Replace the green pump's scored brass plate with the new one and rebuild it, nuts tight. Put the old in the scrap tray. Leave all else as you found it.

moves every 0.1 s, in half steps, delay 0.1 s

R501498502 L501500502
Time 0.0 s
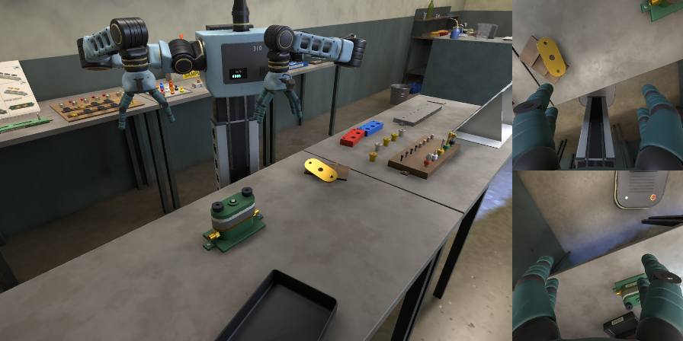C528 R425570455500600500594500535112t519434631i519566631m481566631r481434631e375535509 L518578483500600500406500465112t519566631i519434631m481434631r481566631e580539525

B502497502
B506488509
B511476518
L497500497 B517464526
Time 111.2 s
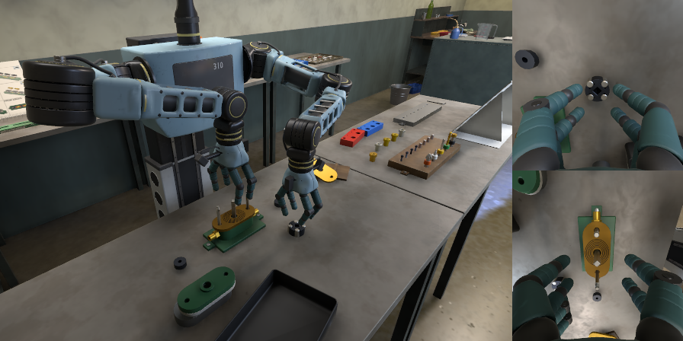C528 R486603413499600500431500573070t519457631i519543631m481543631r481457631e428528368 L528620413500600500569500427038t519527630i519473631m481473631r481527631e558560483

R500550500501500498500
R500576500
R499584502
R498576501
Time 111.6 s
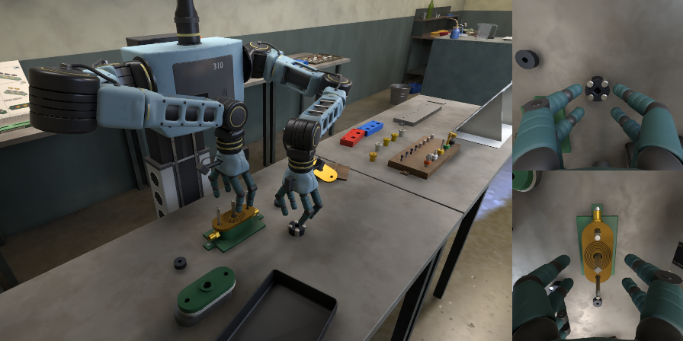C528 R486611413500600500431500573070t519457631i519543631m481543631r481457631e430534367 L528620413500600500569500427038t519527630i519473631m481473631r481527631e558560483

R498560501
R498536501
R497518503
R499506502
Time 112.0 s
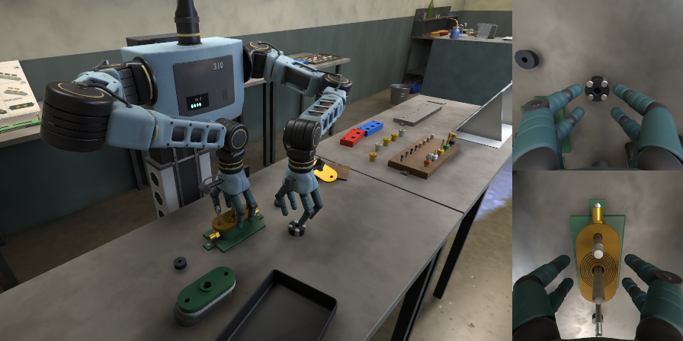C528 R486621413500600500431500573070t519457631i519543631m481543631r481457631e432538367 L528620413500600500569500427038t519527630i519473631m481473631r481527631e558560483

hold
hold
Rt500506500i500496500m500495500r500505500
hold
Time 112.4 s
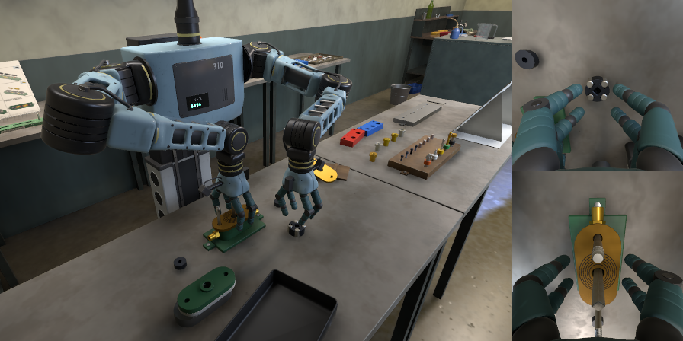C528 R486622413500600500431500573070t519457631i519543631m481543631r481457631e432538367 L528621413500600500569500427038t519527630i519473631m481473631r481527631e558560483

Ri500496500
Rt500505500i500495500m500495500r500505500
Rt500505500m500495500r500505500
Rt500505500i500495500m500495500r500505500
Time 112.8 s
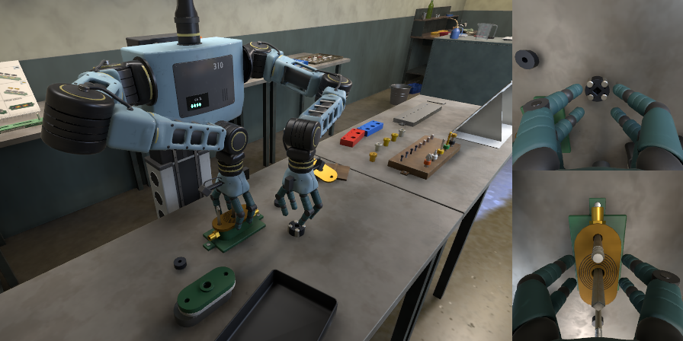C528 R486622413500600500431500573057t519464631i519538631m481537631r481463631e432538367 L528621413500600500569500427038t519527630i519473631m481473631r481527631e558560483

Rt500500501i500495500m500499500r500505500
Rt500499500i500500499r500505500
Rt500507499i500489498m500489498r500511498
Rt500516496i500478495m500477495r500521495
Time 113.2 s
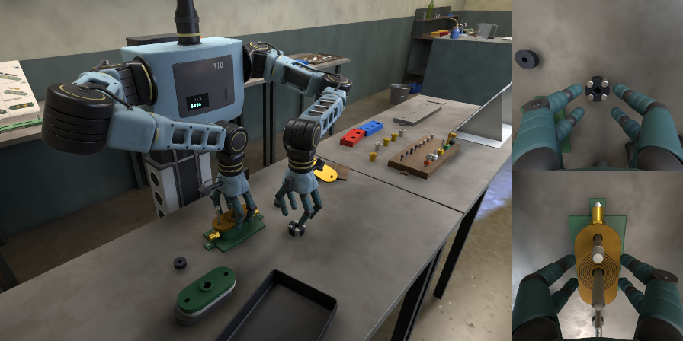C528 R486622413500600500431500573054t519466631i519536631m481536631r481466631e432538367 L528621413500600500569500427038t519527630i519473631m481473631r481527631e558560483

Rt500522495i500468492m500467491r500531491
Ri500469492
Rt500519496r500530491
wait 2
R499478502e499484502
R499458502
R499436502
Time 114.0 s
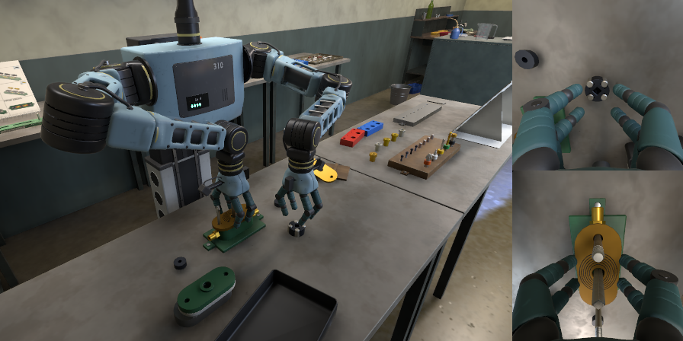C528 R486619413500600500432500573052t519467630i519535631m481535631r481467631e431536367 L528621413500600500569500427038t519527630i519473631m481473631r481527631e558561483

R499426504
R499422504
R499424502
R502428492
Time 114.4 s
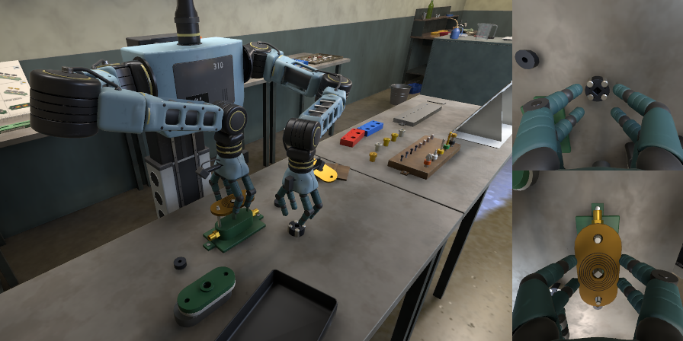C528 R486608413500600500432500573052t519467630i519535631m481535631r481467631e429532368 L528620413500600500569500427038t519527630i519473631m481473631r481527631e558560483

R507436477500498500500
R519454445500496500500
R531474413498492499500
R538488388498490499500e482502499
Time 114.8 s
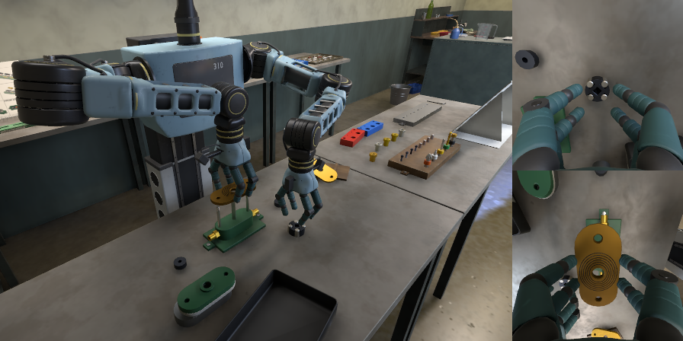C528 R489598405500600500430500571052t519467630i519535631m481535631r481467631e424528367 L528620413500600500569500427038t519527630i519473631m481473631r481527631e558561483

R541496379498490499500
R542498375498490499500
R541498372498490499500
R541498372498490499500
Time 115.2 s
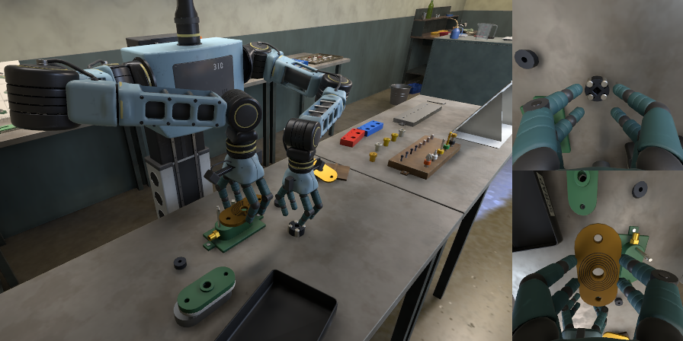C528 R496598384500600501426500567052t519467630i519535631m481535631r481467631e423530367 L528621413500600500569500427038t519527630i519473631m481473631r481527631e558561483

R541496372498490499500
R542498375498490499500
R542498375498490499500
R542506377496490499500
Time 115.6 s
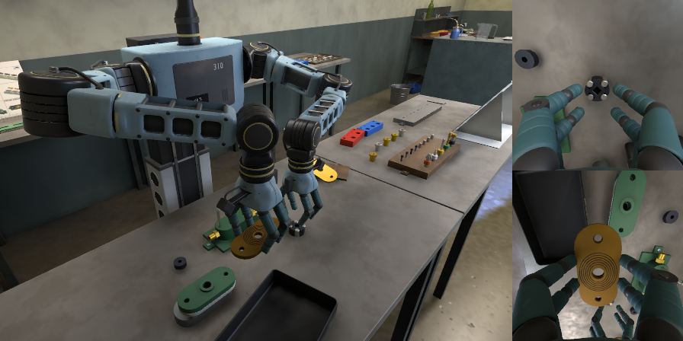C528 R504598361500600501422499562052t519467630i519535631m481535631r481467631e428533367 L528621413500600500569500427038t519527630i519473631m481473631r481527631e558561483

R539516384496490499500
R533536405496492499500
R523552432496494499500
R515568458496496499500
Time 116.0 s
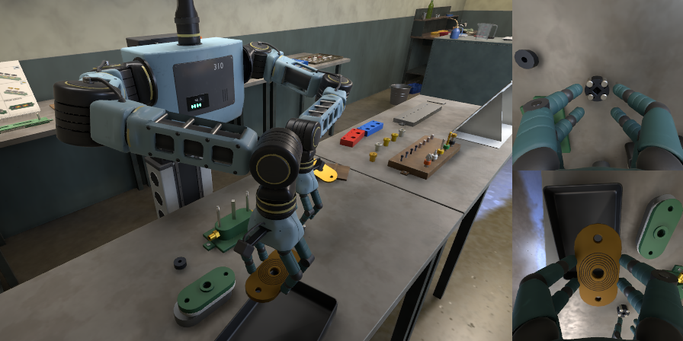C528 R510603344500600501419499558052t519467630i519535631m481535631r481467631e438538369 L528621413500600500569500427038t519527630i519473631m481473631r481527631e558561483

R507574477
R502574492
R500566500
R499542504
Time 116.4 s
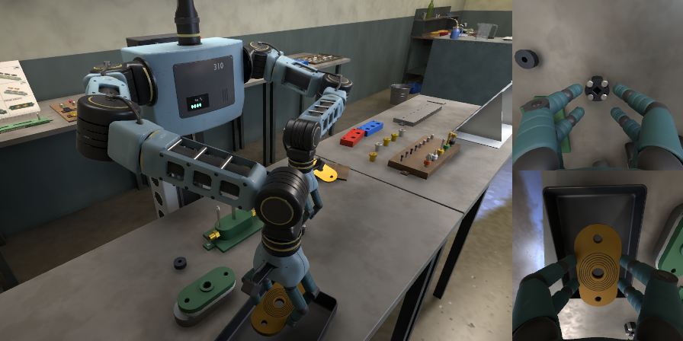C528 R511616340500600500418500557052t519467630i519535631m481535631r481467631e442544370 L528621413500600500569500427038t519527630i519473631m481473631r481527631e558561483

R499520504
hold
hold
hold
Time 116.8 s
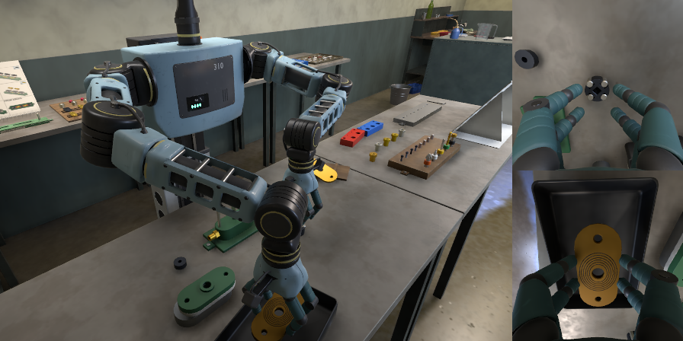C528 R511619340500600500418500557052t519467630i519535631m481535631r481467631e442545370 L528621413500600500569500427038t519527630i519473631m481473631r481527631e558561483

R501514502
R502532501
R500548500
R500548500
R498540501
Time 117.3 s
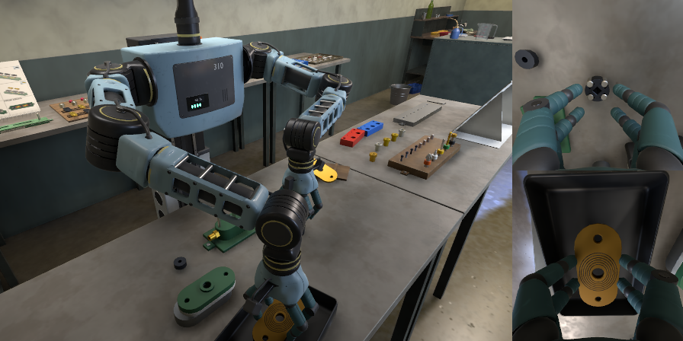C528 R512624340500600500418500557052t519467630i519535631m481535631r481467631e444548371 L528621413500600500569500427038t519527630i519473631m481473631r481527631e558561483

R499530504t500515498i500477495m500476495r500523495
Rt500505499i500492499m500492499r500508499
R499504504t500499500i500501500m500501500r500499500
Rt500497500i500503500m500503500r500497500
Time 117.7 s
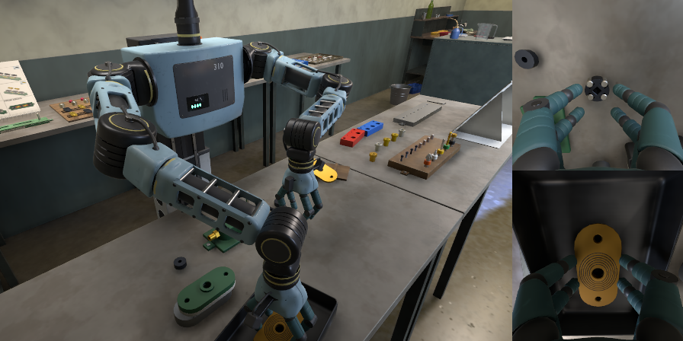C528 R512631340500600500418500557053t519466631i519535631m481535631r481466631e445552372 L528621413500600500569500427038t519527630i519473631m481473631r481527631e558561483

Rt500495500i500505500m500505500r500495500
Rt500493500i500506500m500506500r500493500
Rt500495500i500503500m500503500r500495500
hold
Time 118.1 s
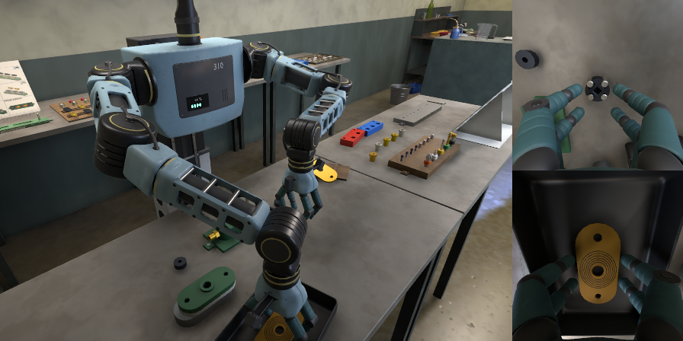C528 R512631340500600500418501557064t519460631i519540631m481540631r481461631e445552372 L528620413500600500569500427038t519527630i519473631m481473631r481527631e558561483

hold
hold
R497476503e502482499 L500476506500502500500
R497454503e497470495 L502452513501506502500t500507500i500494500m500493500r500507500
R497428503e492464491 L512442541502524507500t500516500i500484500m500484500r500516500
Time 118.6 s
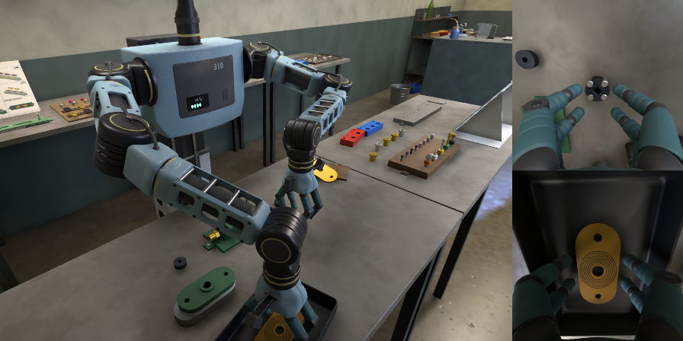C528 R512629340501600500418501557066t519459631i519541631m481541631r481460631e445549372 L528619413500600500568500427039t519527630i519473631m481473631r481527631e559559484

R496416505e490462491 L523450574505546510500m500484500
R484414512500502500500 L535468605510566514500t500510500
R464422521500506500500t500498500i500502500m500502500r500497500 L542484622514580517500i500495500
R433446534502510501500 L544496630518586516500m500498500
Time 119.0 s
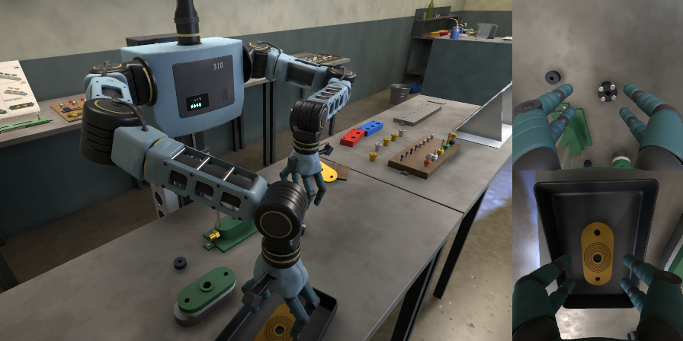C528 R511617340501600499418501557066t519459631i519541631m481541631r481459631e442544370 L531611423496600502551504414067t519542631i519459631m481459631r481541631e564557492

R405468544502514501500 L543500634521588515500
R386488551502518501500r500499500 L543500634524588511500
R381496556502518501500i500501500m500501500 L543500634524590509500
R383502556501518502500 L543500634525590506500
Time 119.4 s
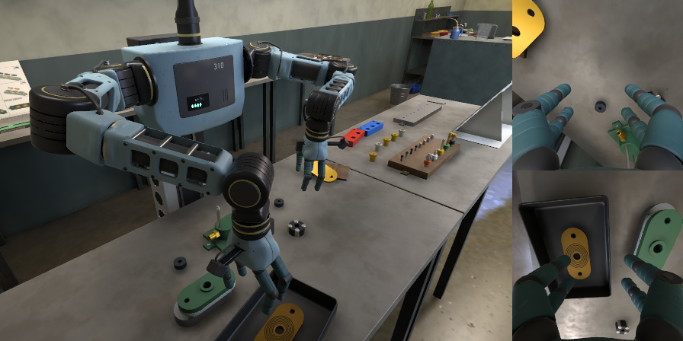C528 R495610348501600499424502564069t519457631i519542631m481542631r481457631e418537366 L539611448492598518495518402070t519543631i519457631m481457631r481543631e569554513

R390508552501518502500 L543500634526590504500
R409518544501514502500 L541504632525588499500
R434524532503510503500 L539508627526586497500
R463520520 L531518604520570496500
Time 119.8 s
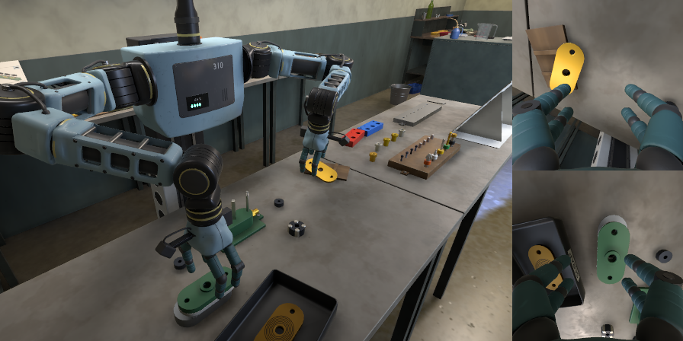C528 R479611355501600499430502571069t519457631i519543631m481543631r481457631e404538367 L546611469502595531451528417070t519543631i519457631m481457631r481543631e569552524

L523524576516552496500
R495504503500502500500 L514522544509528499500
hold
hold
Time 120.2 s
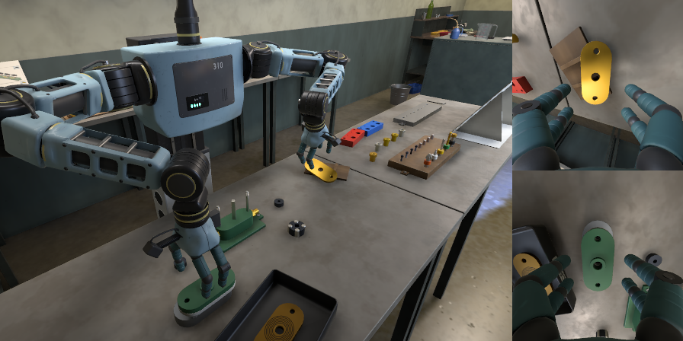C528 R474614357500600500431500573069t519457631i519543631m481543631r481457631e400539368 L551614484516591537427536442070t519543631i519457631m481457631r481543631e567552535

hold
hold
hold
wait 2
R498500501 L500500500
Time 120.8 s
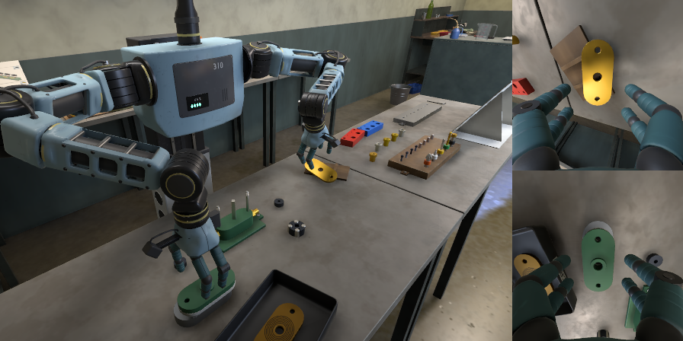C528 R474614357500600500432500573069t519457631i519543631m481543631r481457631e400539368 L551615484516591537427537443070t519543631i519457631m481457631r481543631e567552535

hold
hold
L498500501
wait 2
L500514515498500501500t500496500i500504500m500504500r500496500
L503532526496498505500t500490500i500515499m500514499r500486499
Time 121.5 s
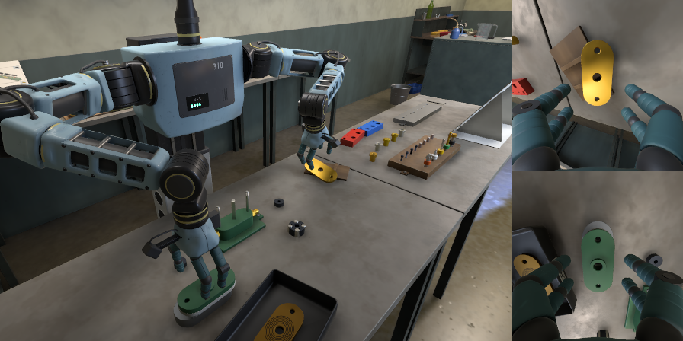C528 R474614357500600500432500573069t519457631i519543631m481543631r481457631e400539368 L551615484516591537427537443070t519543631i519457631m481457631r481543631e567552534

L504550535496498505500t500495500i500506500m500506500r500494500
R499498502 L507558533t500500501i500499500m500499500r500501500
L506554527m500495500
L505542518t500503500i500496500
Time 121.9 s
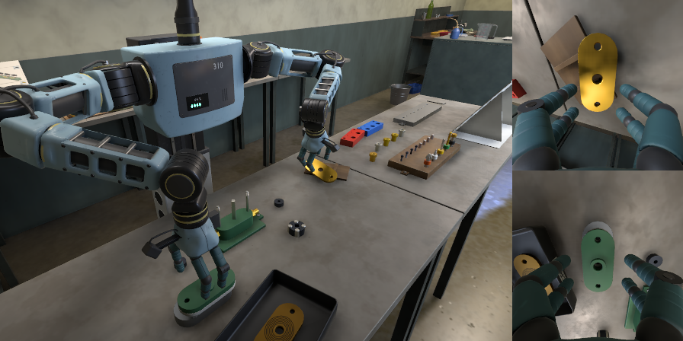C528 R474614357500600500432500573069t519457631i519543631m481543631r481457631e400539368 L551622488514592536426534442056t519537631i519465631m481464631r481535631e565553540

L503526511i500498500r500502500
hold
hold
L499500502
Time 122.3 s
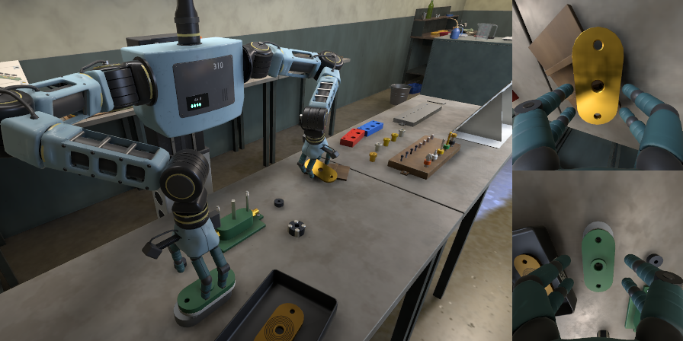C528 R474614357500600500432500573069t519457631i519543631m481543631r481457631e400539368 L552628491514592536426534441063t519540631i519461631m481460631r481540631e565554541

Lt500495500i500505500m500505500r500495500
hold
Lt500495500i500505500m500505500r500495500
Lt500495500i500505500m500505500r500495500
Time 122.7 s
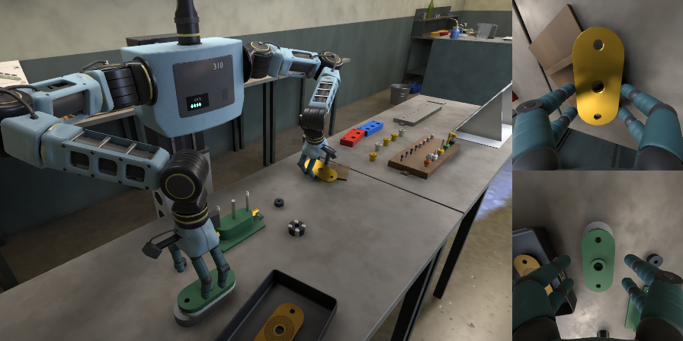C528 R474614357500600500432500573069t519457631i519543631m481543631r481457631e400539368 L552628491514592536426534441057t519536631i519464631m481464631r481536631e564554541

Lt499500500i500501500m500505500r500495500
Lt500499500m500501500r500499500
L499500502t500492499i500513498m500512498r500488498
Lt500483497i500524495m500523495r500477495
Lt500478495i500532491m500531491r500469491
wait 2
L497482495
L493464488499498502500
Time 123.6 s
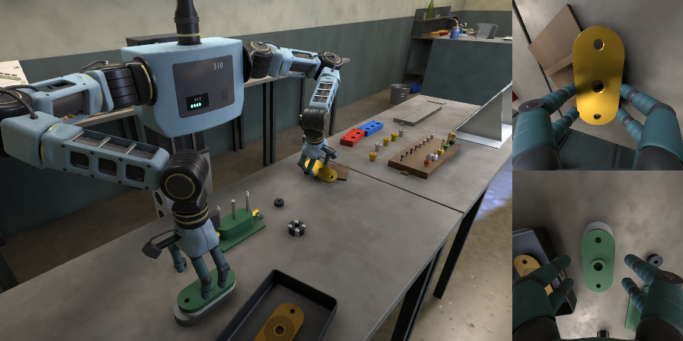C528 R474614357500600500432500573069t519457631i519543631m481543631r481457631e400539368 L552628491514592536426534442052t519534631i519466631m481467631r481533631e565554541

L490446478498490501500
L487434473495478503500
L485422466491464501500e508474486
L483416459487452500500
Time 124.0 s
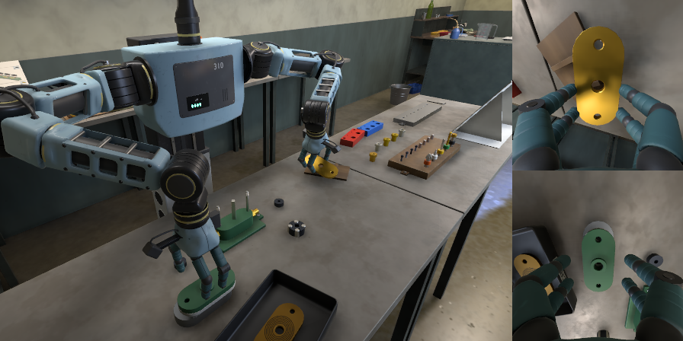C528 R474614357500600500432500573069t519457631i519543631m481543631r481457631e400539368 L551619487510593535431532435052t519534631i519466631m481467631r481533631e566552540

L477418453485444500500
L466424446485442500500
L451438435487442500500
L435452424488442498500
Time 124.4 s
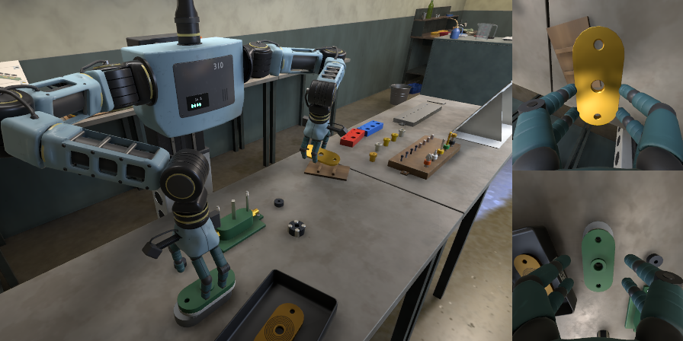C528 R474614357500600500432500573069t519457631i519543631m481543631r481457631e400539368 L546606478499596529455525414052t519534631i519466631m481467631r481533631e567548535

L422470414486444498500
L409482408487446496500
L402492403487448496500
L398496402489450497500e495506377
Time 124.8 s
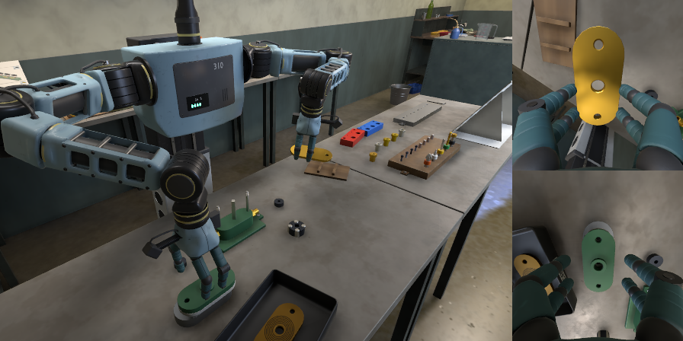C528 R474614357500600500432500573069t519457631i519543631m481543631r481457631e400539368 L533601463493598521486519403048t519532630i519468631m481470631r481531631e570550518

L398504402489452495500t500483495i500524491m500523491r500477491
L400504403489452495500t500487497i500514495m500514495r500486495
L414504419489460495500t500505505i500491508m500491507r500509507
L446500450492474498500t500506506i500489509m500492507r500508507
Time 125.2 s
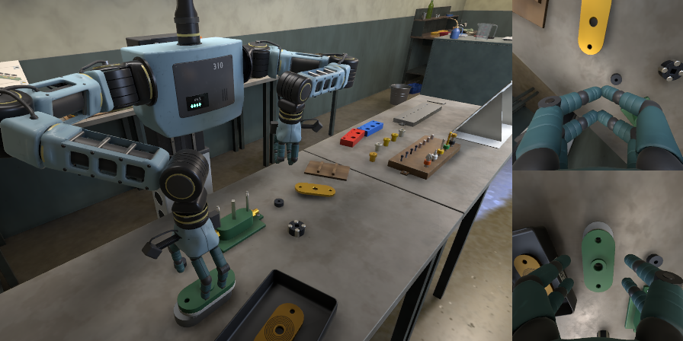C528 R474614357500600500432500573069t519457631i519543631m481543631r481457631e400539368 L516601446492599513515514402000t519510626i519498623m481494624r481506624e567551497

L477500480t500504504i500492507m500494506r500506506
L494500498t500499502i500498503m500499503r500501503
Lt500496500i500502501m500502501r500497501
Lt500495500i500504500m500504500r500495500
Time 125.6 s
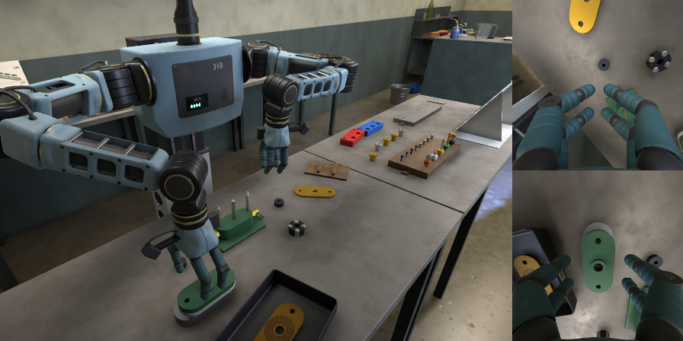C528 R474614357500600500432500573069t519457631i519543631m481543631r481457631e400539368 L512601441492599510523512403009t519514631i519489631m481488631r481512631e565551494

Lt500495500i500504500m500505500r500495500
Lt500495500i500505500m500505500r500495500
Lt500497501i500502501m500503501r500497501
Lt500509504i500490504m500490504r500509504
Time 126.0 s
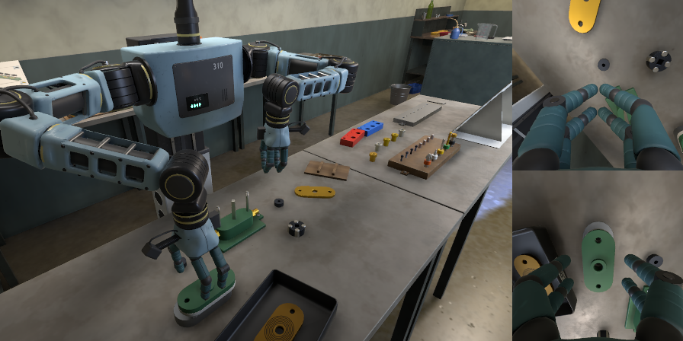C528 R474614357500600500432500573069t519457631i519543631m481543631r481457631e400539368 L512601441492599510523512403000t519509631i519494631m481493631r481507631e565551494

Lt500523505i500468506m500471505r500529505
Lt500544502i500458503m500457502r500550501
Lt500547497i500456499m500450497r500543499
Li500465495r500535495
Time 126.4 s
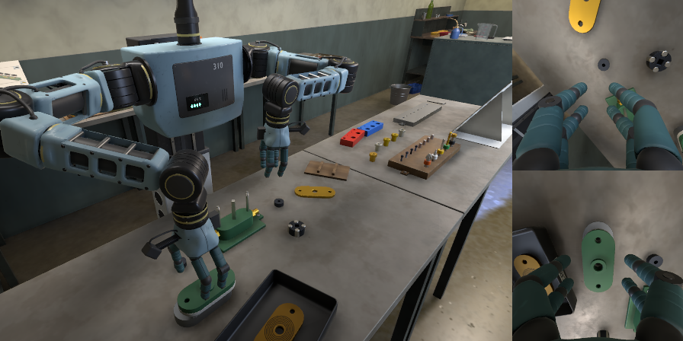C528 R474614357500600500432500573069t519457631i519543631m481543631r481457631e400539368 L512601441492599510523512403059t519539637i519464637m481464636r481538637e565551494

Lt500519495i500476494r500520495
Li500487496
Lr500506498
L503500505t500492500i500506499m500506499r500494499
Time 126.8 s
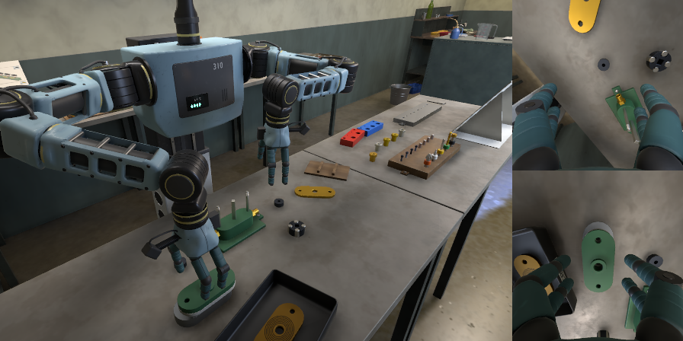C528 R474614357500600500432500573069t519457631i519543631m481543631r481457631e400539368 L512601441492599510523512403112t519565631i519436632m481435632r481564632e565551494

L512502510498504499500t500488500i500511499m500511499r500489499
L524506516499508498500t500488500i500511500r500489500
L541510525497512497500t500489500i500511500m500510500r500489500
L555514533495516496500t500489499i500512500m500511500r500488500
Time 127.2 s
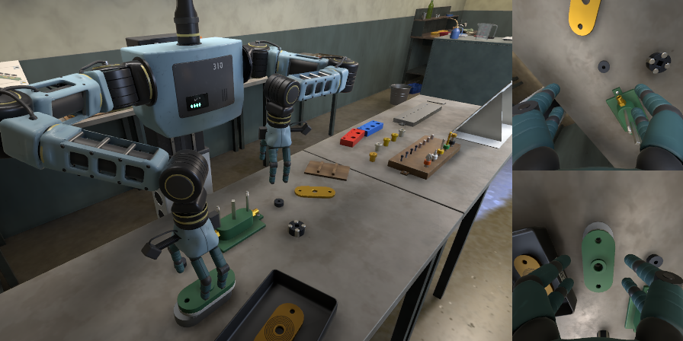C528 R474614357500600500432500573069t519457631i519543631m481543631r481457631e400539368 L514602442493599510520511403092t519554631i519445631m481445631r481555631e567551498

L566516539493518496500t500489494i500512496m500512496r500489496
L571518542493520496500t500489488i500511491m500511493r500489491
L575520544494520494500t500491489i500514485m500514486r500486485
L575520544495522494500t500495492i500505491m500506491r500494491
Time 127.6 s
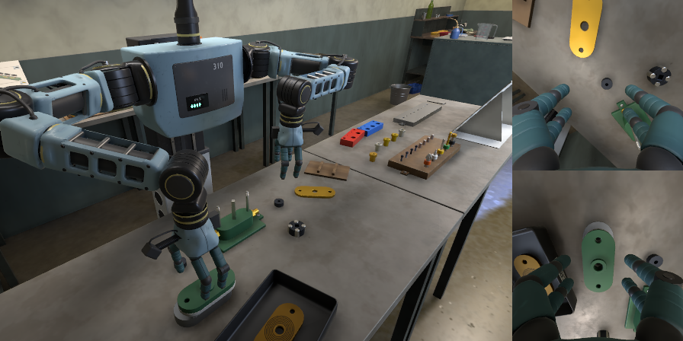C528 R474614357500600500432500573069t519457631i519543631m481543631r481457631e400539368 L525605449495600506509507401064t519539624i519459627m481458627r481541627e569551512

L573520543495522496500t500494494i500505493m500505492r500495493
L571524540493522496500t500497497i500502497m500503496r500498497
L566530539493518496500t500496499i500506498m500506498r500494498
L557538534495516496500t500499500i500501500m500501500r500499500
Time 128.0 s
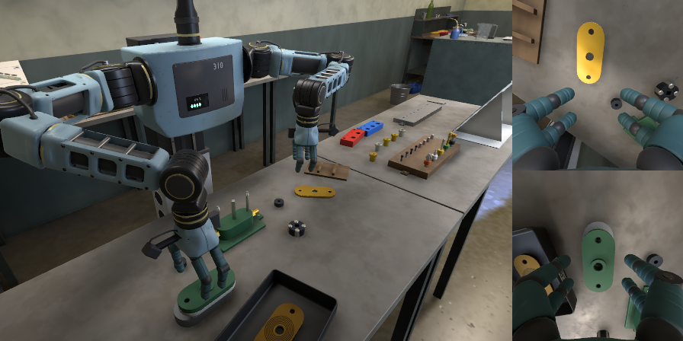C528 R474614357500600500432500573069t519457631i519543631m481543631r481457631e400539368 L538609456498600503496503400051t519533617i519466618m481466618r481534618e569551526

L542542525497512497500t500494498i500509498m500509498r500491498
L530546518497510497500t500500499i500500499m500500499r500500499
L519548512t500495498i500509497m500509497r500491497
L512548508t500502500i500497499m500497499r500503499
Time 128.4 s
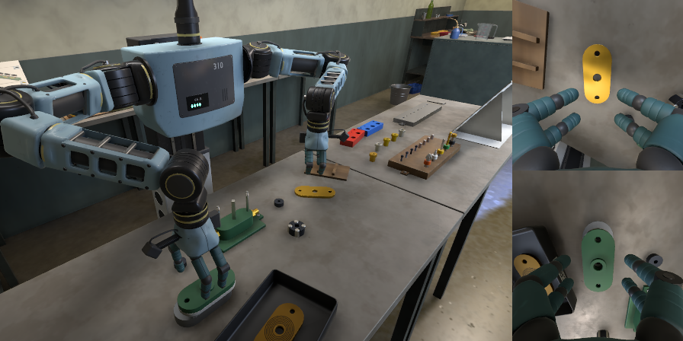C528 R474614357500600500432500573069t519457631i519543631m481543631r481457631e400539368 L546616460500600500489500401043t519530616i519471617m481470617r481529617e567552533

L506544506i500497499m500498499r500503499
L501536504
L499520502
hold
